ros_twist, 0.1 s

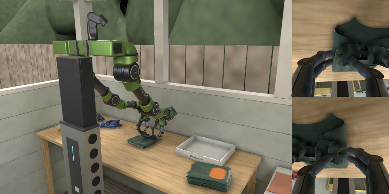R 552 -53 861, -44 10 -89, -6 -99 -9, 32, tips 0 -25 146, 12 24 146, -12 24 146. L 554 98 860, -44 -10 -89, 3 -100 9, 32, tips 0 25 146, 12 -24 147, -12 -24 147. Base. Camera -896 -1204 1659, 73 63 -25, 65 -76 -2

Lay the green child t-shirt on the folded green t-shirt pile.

right_twist: {linear: {x: 0.062, y: -0.019, z: 0.022}, angular: {x: -0.02, y: -0.49, z: 0.00}}
right_gripper: {position: 0.032}
right_thumb: {thumb_x: 0.000, thumb_y: 0.000, thumb_z: 0.000}
right_index: {index_x: 0.000, index_y: 0.000, index_z: 0.000}
right_middle: {middle_x: 0.000, middle_y: 0.000, middle_z: 0.000}
left_twist: {linear: {x: 0.061, y: 0.016, z: 0.018}, angular: {x: -0.03, y: -0.48, z: 0.00}}
left_gripper: {position: 0.032}
left_thumb: {thumb_x: 0.000, thumb_y: 0.000, thumb_z: 0.000}
left_index: {index_x: 0.000, index_y: 0.000, index_z: 0.000}
left_middle: {middle_x: 0.000, middle_y: 0.000, middle_z: 0.000}
cmd_vel: {linear: {x: 0.000, y: 0.000}, angular: {z: 0.00}}
